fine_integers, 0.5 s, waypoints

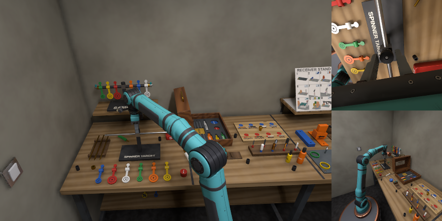R 768 101 195, -1 0 -100, 90 -43 -1, 37. Base. Camera -215 454 939, 74 -42 -52, -51 -86 -4
76766,10149,19522,-26510,-16756,57,3699,0,0,0

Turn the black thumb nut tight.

76720,10116,19566,-12303,-28870,64,3698,5,13,-1
